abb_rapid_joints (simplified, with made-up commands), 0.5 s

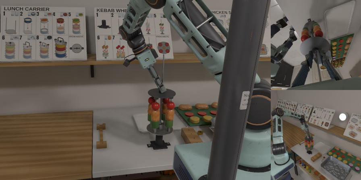R joints -61 39 -51 94 0 69 108, 490 85 301, -2 -50 -87, 100 -6 0, 25. Torso joints 422. Base. Camera -401 375 603, 93 -18 -32, -19 -98 1
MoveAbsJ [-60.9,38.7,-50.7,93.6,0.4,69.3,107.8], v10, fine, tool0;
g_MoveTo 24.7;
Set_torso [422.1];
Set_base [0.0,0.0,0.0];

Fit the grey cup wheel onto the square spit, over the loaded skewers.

MoveAbsJ [-60.9,39.1,-50.4,93.9,0.7,68.7,108.0], v10, fine, tool0;
g_MoveTo 13.0;
Set_base [0.0,-0.1,0.0];
